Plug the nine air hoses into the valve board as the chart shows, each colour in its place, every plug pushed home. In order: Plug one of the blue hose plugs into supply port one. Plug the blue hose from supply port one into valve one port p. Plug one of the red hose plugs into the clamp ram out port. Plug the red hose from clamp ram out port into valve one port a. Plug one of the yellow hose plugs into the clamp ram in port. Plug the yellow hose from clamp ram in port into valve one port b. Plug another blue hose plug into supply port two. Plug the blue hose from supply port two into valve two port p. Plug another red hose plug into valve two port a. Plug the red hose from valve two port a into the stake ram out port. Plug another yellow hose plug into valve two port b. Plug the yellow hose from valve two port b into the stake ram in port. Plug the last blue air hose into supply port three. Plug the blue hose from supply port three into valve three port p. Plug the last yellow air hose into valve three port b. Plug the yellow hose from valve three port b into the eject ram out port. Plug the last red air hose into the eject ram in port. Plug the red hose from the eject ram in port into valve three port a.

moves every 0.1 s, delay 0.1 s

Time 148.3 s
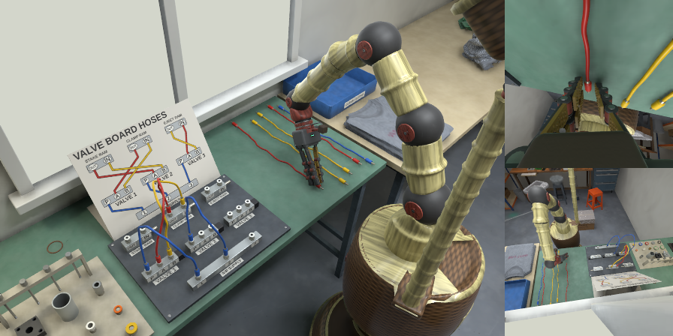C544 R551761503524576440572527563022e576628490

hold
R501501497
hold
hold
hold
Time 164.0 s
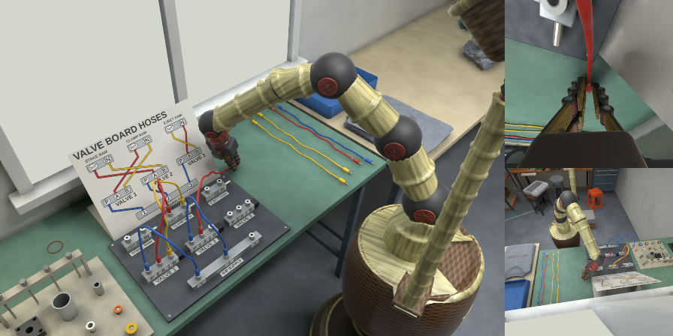C544 R478759522517592535410500544012e547634465

R494447490489501506500
R487446483487501508500
R481450477486501508500
R475457470486501508500
R471463465486501508500
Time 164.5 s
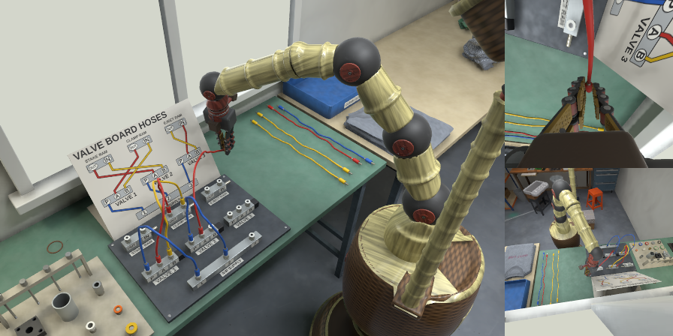C544 R474735516507598519411497545012e558625464

R468470461486501508500
R466475459485501508500
R465482457485501508500
R464486456485501508500
R463488455485501509500
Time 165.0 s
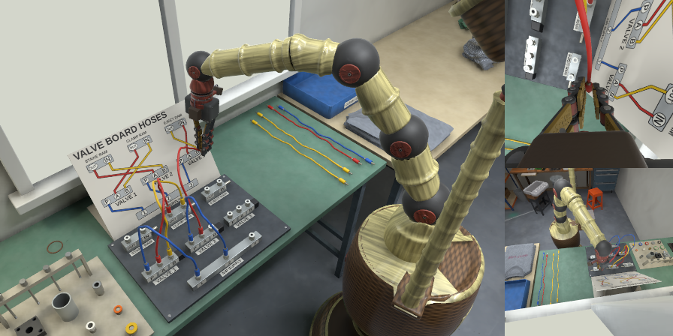C544 R455718495492599493412496548012e556625462

R462491455485501509500
R462494455485501509500
R462496455485500508500
R463499455485501508500
R463503455485501508500
